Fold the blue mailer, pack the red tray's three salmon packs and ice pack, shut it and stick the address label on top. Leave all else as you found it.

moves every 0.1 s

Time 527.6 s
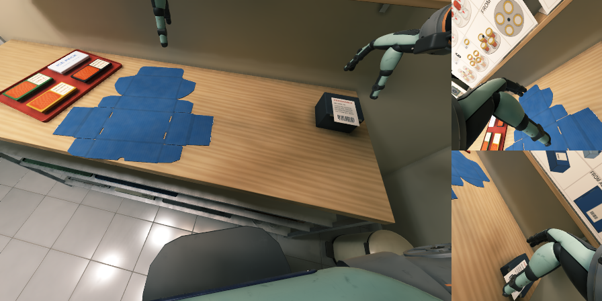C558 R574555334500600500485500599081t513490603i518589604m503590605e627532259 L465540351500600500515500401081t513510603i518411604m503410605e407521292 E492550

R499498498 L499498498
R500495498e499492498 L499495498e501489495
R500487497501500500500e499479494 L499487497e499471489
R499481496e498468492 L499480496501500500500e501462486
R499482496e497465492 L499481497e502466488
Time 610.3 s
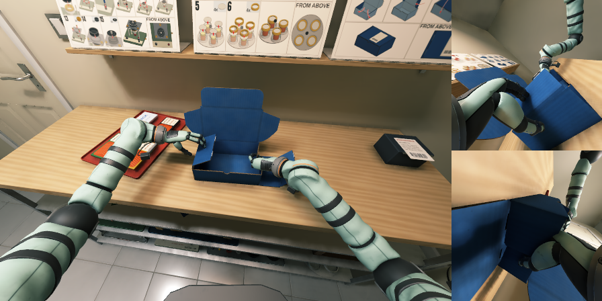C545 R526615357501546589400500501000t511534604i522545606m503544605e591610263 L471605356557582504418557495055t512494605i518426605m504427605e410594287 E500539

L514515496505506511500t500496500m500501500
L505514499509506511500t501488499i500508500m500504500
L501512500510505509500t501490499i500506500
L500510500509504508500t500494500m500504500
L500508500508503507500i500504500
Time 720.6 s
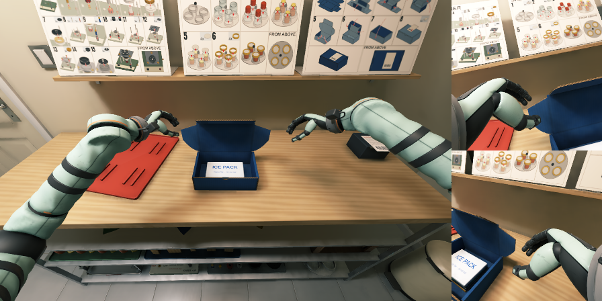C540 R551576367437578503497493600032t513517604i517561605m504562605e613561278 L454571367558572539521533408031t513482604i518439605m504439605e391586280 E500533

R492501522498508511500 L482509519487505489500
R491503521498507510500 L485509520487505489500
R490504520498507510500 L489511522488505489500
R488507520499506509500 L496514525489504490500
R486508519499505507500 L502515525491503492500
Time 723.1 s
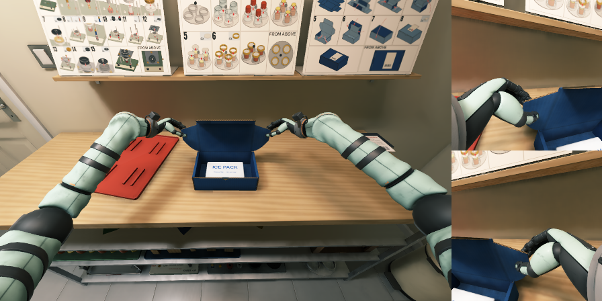C540 R536586383422561511514500599016t513525604i517554605m504555605e600571289 L457586383578562510513500401018t513476605i518445606m504445605e401584289 E500533

R496501499t500502500i500496500m500496500 Lt500497500i500506500m500505500
Rt500503500i500495500m500496500 L501499499t500495500i500506500m500505500
Rt500504500i500495500m500496500 Li500505500m500504500
R500498499i500495500m500495500 Lt500496500i500506500m500505500
Rt500503500i500495500m500495500 Lt500495500i500506500m500505500
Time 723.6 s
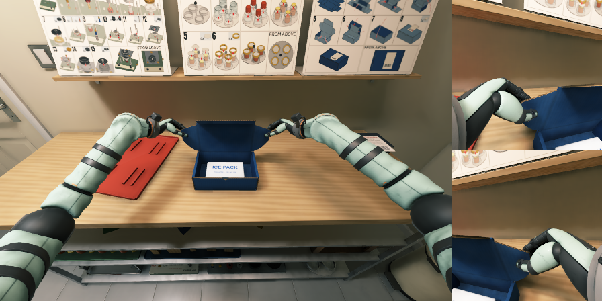C540 R535587383422561511514500599005t513530604i517546605m504549605e599572289 L457587383578562511513500401005t513470605i518453606m504452605e402585289 E500533

Rt500504500i500495500m500495500 Lt500495500i500506500m500505500
Ri500496500m500495500 Lt500495500m500505500
Rm500495500 Lt500495498i500505498m500502499
R500498498t501509497i500492497m500498499 Lt501485494i499511495m500504497
R499498497t502519491i499487493m500495496 L501499498t503476488i498516492m500507495
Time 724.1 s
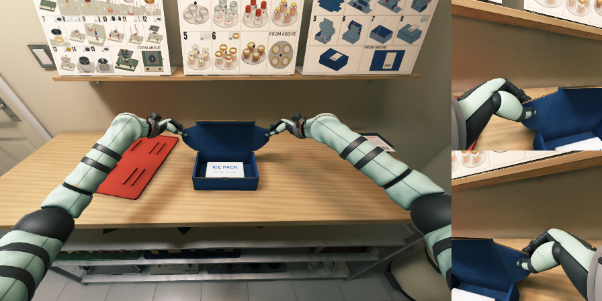C540 R535586383422561511514500599000t513532604i518542606m504545606e599571289 L457587383578562511513500401000t513467604i518457605m504455605e401585289 E500533

Rt503526487i498483491m500493495 L501498498t503474486i498517491m500508495
Rt503524488 Lt503475487i498517491m500509495
Ri497483492m501492496 Lm501509496
Lt504475488
R500498497499504500500t504524488i498482491 L500498497500496500500
R500498496499512500500 L501498496500488500500
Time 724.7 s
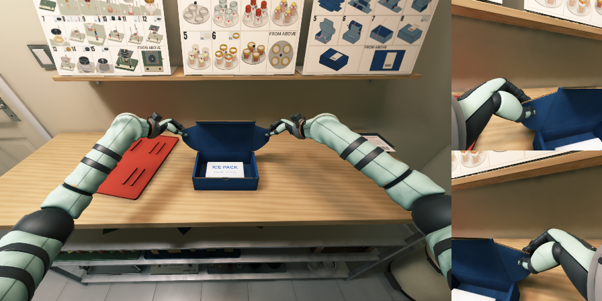C540 R535587383422561512515500599000t512533604i518542605m504545605e600571288 L457587383578562511514500401000t512466604i517457605m504455605e401585289 E500533

R499498494500516500500 L501499494500483500500
R498498493500518500500 L502499493500482500500
R497498494500518500500 L503498494500482500500
R497499494500518500500 L503499494500482500500
R496499493500518500500m500490494 L504499493500482500500t506476488i499517492m499511494
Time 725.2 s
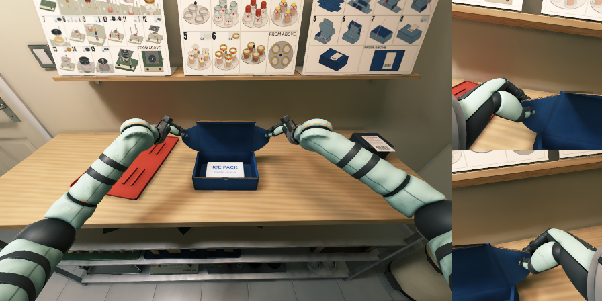C540 R535586381431562538548501588000t511534603i517542605m504546606e601574287 L458587381569562538548500412000t511466604i517458605m505454606e402590286 E500533

R495499492500519500500 L505499492500482500500
R493499489500519500500t507523489m500489494 L506499490500482500500
R490499486500518500500 L509499486500482500500
R487498484500514500500 L511499484500485500500
R485498483500508500500 L514499483500492500500
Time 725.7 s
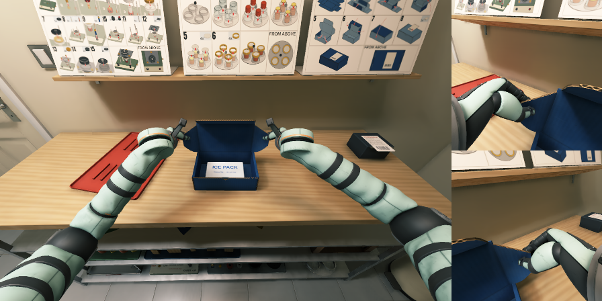C540 R532586376447561558574501567000t512534603i517543606m504545605e593581289 L460586376553561558574500432000t512466604i517457606m502455605e412598285 E500533

R483499484500503499500e488505504 L516500484500496500500
R480499486500502499500e485507504 L519500487i499519490m502508495
R478500490500502500500m500493496e477515505 L521500490499498500500
R477501494499502500500m500496498e470519505 L523501493499497500500t502475488m502505497
R479501497499502500500e473515504 L521501497
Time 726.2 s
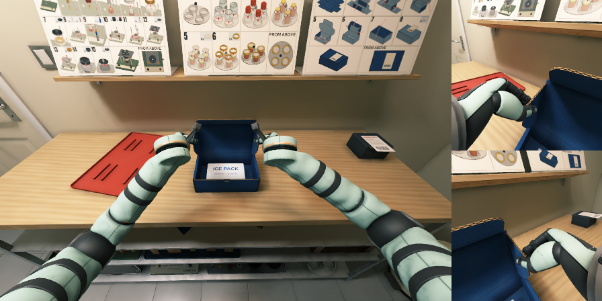C539 R524586371452561563579499561000t517533604i517547607m503544604e584588291 L468586371548561563579501439000t517465604i517452607m503455604e421602286 E500533

Rt499524488m501493496e484507502 L515501499499501499500
R491502499
L510501499
hold
R493503498t497522489 L509501499
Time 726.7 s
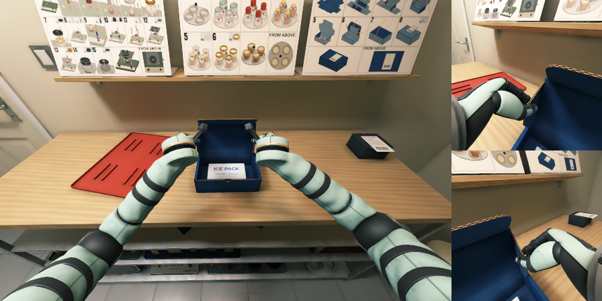C539 R523586371455561565581498558001t519534603i517550607m503545605e580590291 L470587371545562564581502441000t519464603i518451607m504454605e424602287 E500533

R494506495500494502500 L512502496500503498500t497480490i498524490
R496509490502492502500t497520490i499476490m501492496e508510489 L515504491501502498500i498523490
R495513486503493502500t497520491e504519485 L516508487503503498500t497481490
R494516485503495502500e499523483 L514511485504504499500t497481491i498524490
R494518486502495501500t497519491i498476490e498523482 L511514484504504499500t497481491
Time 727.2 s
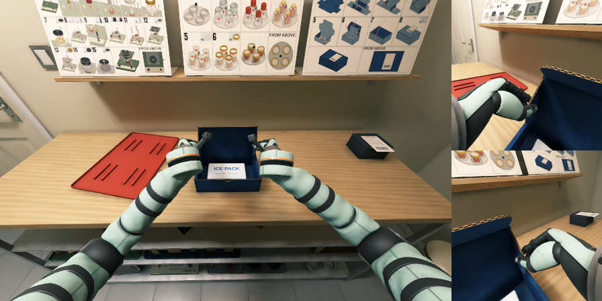C539 R523590366452556567579495560002t519533604i518551608m504546605e582598285 L472589366543558569583505444002t518464603i518447608m504451606e425606283 E500533

R494519488502495501500e498521481 L509517486503505498500
R496521490503496501500e500519480 L507520487503505499500
R497521491503496501500e505514482 L504521489503504499500t499482492
R498521493501496501500 L502521491502504499500
R500522494500497501500e505510485 L501522492501504499500
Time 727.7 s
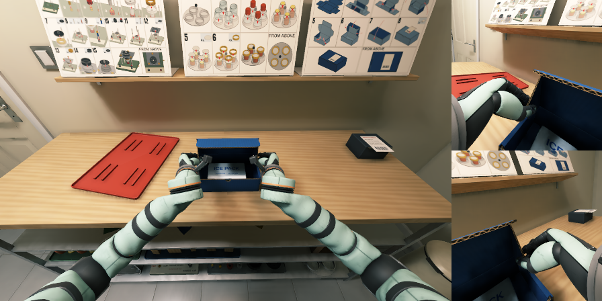C539 R524598360451551571579490561001t516533603i519550607m504544604e583607276 L472598359544551574582510444002t517464603i516448608m504451606e419612275 E500533

R501521496500497500500e503512483 L499523494501504499500e489507484
R502519497501497500500t500519492i497478491m500496498 L498522495e493509483
R501512498 L500514497499503500500i499523491m499510495e496506489
L501507500
hold
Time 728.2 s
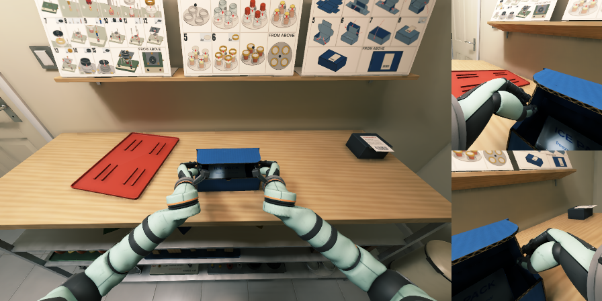C539 R525605358450548572578489562000t515533604i521548607m504543604e584611269 L470605357544549575582512444000t518465603i521449608m503455605e416615269 E500533

R497502500 Lm501505498
Rt502519492i496480492m500498499 L502501500499503499500t497486494i496518494m501503499
R498501500t503517493i496482493 L500499500t499495499i498506499m500501500
R499500501t503515494i497484494m500499500 L498496500t499500500i499500500m499500500
Rt502514495i499486495 Lt500501500i499499500m499498500
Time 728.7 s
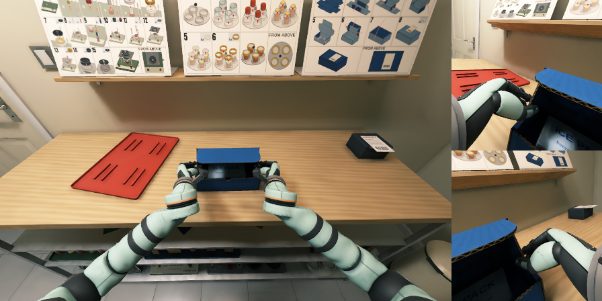C539 R526605358450549572578489562000t517533604i518547607m504543604e584611269 L470605357545550574581511443003t519467604i521448608m503455605e416615268 E500533

Rt501513495 Lt500501500i500497500m500497500
R498500499t500512496i500489496 Lt500501500m500497500
Rt500511496 Lt499505500i500494499m500494500
Lt496514499i499487497m500489500
L499498498t495514500i497490497m501487500
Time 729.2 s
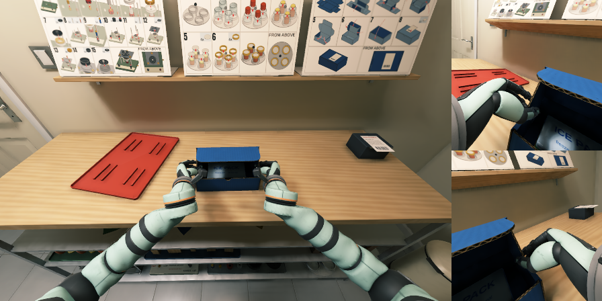C539 R526605358450549571577489562000t517533604i517547607m504542604e585611269 L470605356546550573580511442016t518473604i521441607m503448605e415615268 E500533

L499496489t496509500i497496498
L500494479t497504501i498501500
Rt500510496i500489496 L500493475t498501500i499502500
L499492476500501501500t499503500i500499500m500497500e497505490
Rt499510496 L494482484500506505500t499508500i500493500m500492500e486495500
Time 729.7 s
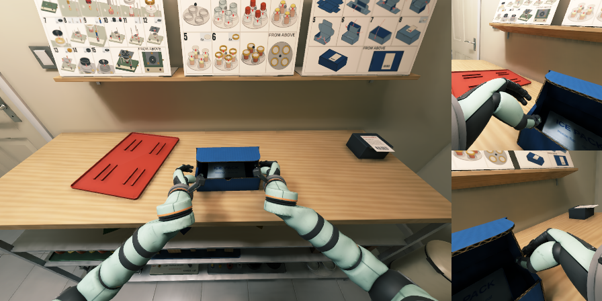C539 R526605358449549571577489562000t517533604i518547607m504542604e584611269 L470602346547550573580511441033t513483604i518437605m503438605e415618262 E500533

L489470494500512509500e476485511
L489464499500514510500e474478517
L491462500500514510500e476475520
L496461502500514511500e480472524
L502462505500514511500e486470527
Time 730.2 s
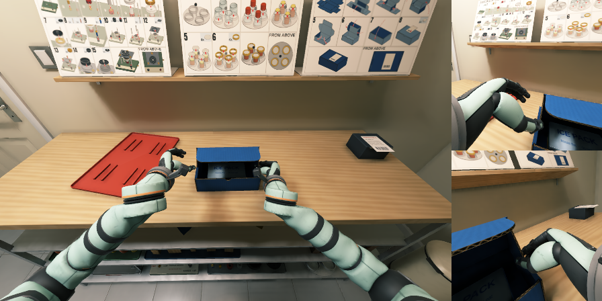C539 R526605358449549571577489563000t517533604i518547607m504542604e585611269 L466584345553560560560525424047t512490605i518430605m503431605e403606272 E500533

L513467508500514511500
L525474510500515511500
L533484510500515511500
L537493509500514510500
L538500507500514510500
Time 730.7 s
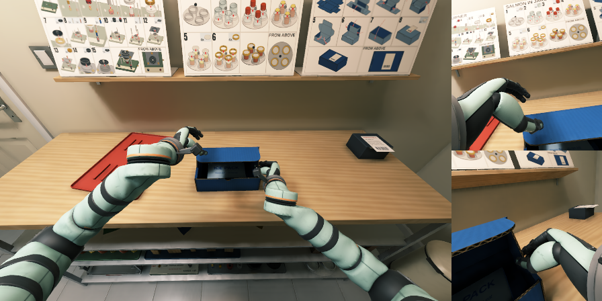C539 R526605358449549571577489563000t517532604i518546607m504542604e585611269 L480573350553571546530534411048t512491605i518430605m503431605e406593287 E500533

L538505506501514510500e514485518
L537510504501514510500
L533512503500513510500
L521508501500509506500
hold
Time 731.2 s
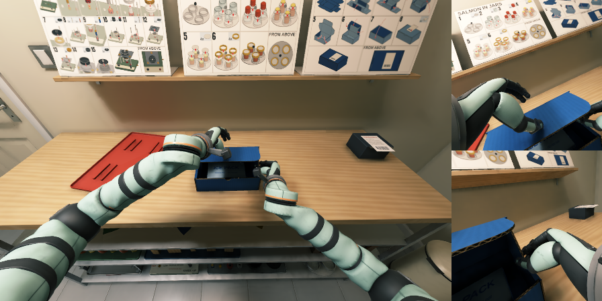C540 R525605358449549571577489563000t516532604i518546607m504542604e584611269 L497578352549580534502538407048t512491605i518430605m503431605e413587294 E500533

hold
Rt501512496i499490497
hold
hold
L500499500
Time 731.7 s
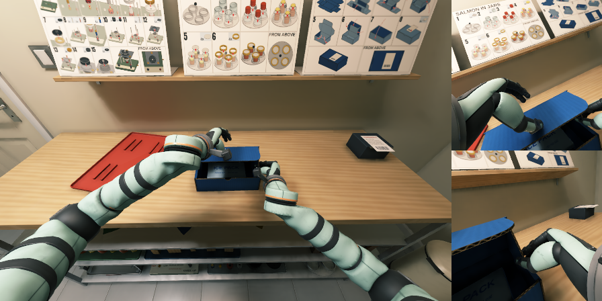C539 R526605358449549571577489563000t517532604i518547607m504542604e585611269 L498578352549580534502538407048t512491605i518430605m503431605e414587294 E500533

L500500500
hold
hold
L499498499
hold
L499501503496500500500
